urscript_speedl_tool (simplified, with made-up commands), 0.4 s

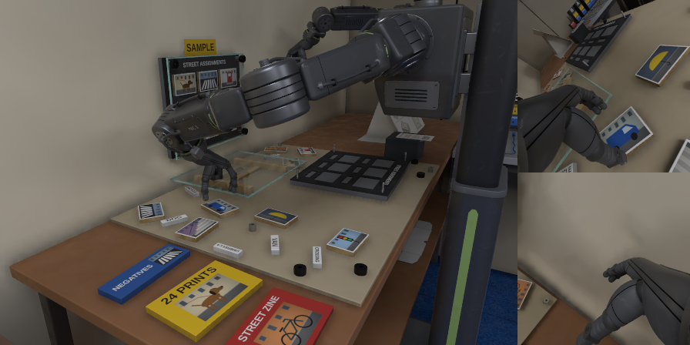R 139 100 1467, 0 100 0, -85 0 53, 81, tips 13 -11 103, 20 89 104, 5 90 105, -8 34 56, -18 32 51. L -103 336 846, 1 100 1, -76 1 -65, 65, tips 13 -1 105, 20 -78 105, 5 -78 105, -8 -34 56, -18 -33 50. Base. Camera 394, -1 32 95, 100 2 0

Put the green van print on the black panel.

right: speedl(in_tool([0.000, 0.000, 0.000, 0.00, 0.00, 0.00]), a=5)
right: rq_move(0)
right: set_thumb([0.000, 0.000, 0.000])
right: set_index([0.000, 0.000, 0.000])
right: set_middle([0.000, 0.000, 0.000])
right: set_ring([0.000, 0.000, 0.000])
right: set_little([0.000, 0.000, 0.000])
left: speedl(in_tool([-0.002, 0.001, 0.002, 0.00, 0.00, 0.00]), a=5)
left: rq_move(49)
left: set_thumb([0.000, 0.000, 0.000])
left: set_index([0.000, 0.000, 0.000])
left: set_middle([0.000, 0.000, 0.000])
left: set_ring([0.000, 0.000, 0.000])
left: set_little([0.000, 0.000, 0.000])
set_base([0.000, 0.000, 0.000])
